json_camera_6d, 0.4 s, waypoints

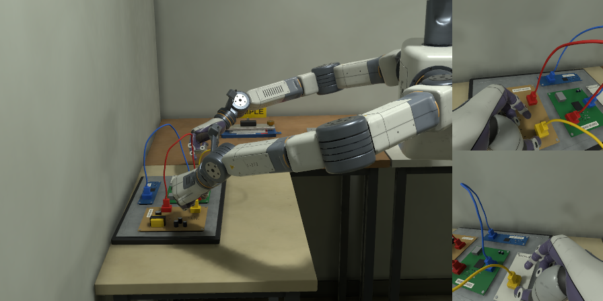R -71 18 1935, -1 88 -48, -100 -1 1, 17, tips 15 24 125, 15 70 125, 6 43 71, -10 41 65, -22 39 58. L -81 115 1625, 16 46 87, 99 -11 -12, 17, tips 15 -24 124, 15 -70 126, 6 -43 74, -10 -41 65, -21 -39 59. Base. Camera 678, -3 -95 -30
{"right": {"position": [-0.071, 0.018, 1.935], "rotation": [-0.001, -0.480, -0.877, -1.000, -0.012, 0.008], "gripper": 0.017, "thumb": [0.015, 0.024, 0.125], "index": [0.015, 0.070, 0.125], "middle": [0.006, 0.043, 0.071], "ring": [-0.010, 0.041, 0.065], "little": [-0.022, 0.039, 0.058]}, "left": {"position": [-0.081, 0.115, 1.625], "rotation": [-0.044, -0.880, 0.474, 0.987, -0.112, -0.118], "gripper": 0.017, "thumb": [0.015, -0.024, 0.124], "index": [0.015, -0.070, 0.126], "middle": [0.006, -0.043, 0.074], "ring": [-0.010, -0.041, 0.065], "little": [-0.021, -0.039, 0.059]}, "base": [0.000, 0.000, 0.000]}

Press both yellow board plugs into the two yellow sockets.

{"right": {"position": [-0.027, -0.048, 1.962], "rotation": [0.001, -0.480, -0.877, -1.000, -0.012, 0.006], "gripper": 0.026, "thumb": [0.015, 0.018, 0.125], "index": [0.015, 0.076, 0.125], "middle": [0.006, 0.043, 0.074], "ring": [-0.010, 0.041, 0.066], "little": [-0.021, 0.040, 0.059]}, "left": {"position": [-0.038, 0.077, 1.567], "rotation": [-0.043, -0.880, 0.474, 0.986, -0.112, -0.120], "gripper": 0.027, "thumb": [0.015, -0.018, 0.124], "index": [0.015, -0.076, 0.126], "middle": [0.006, -0.043, 0.075], "ring": [-0.010, -0.041, 0.065], "little": [-0.021, -0.039, 0.060]}, "base": [0.000, 0.000, 0.000]}
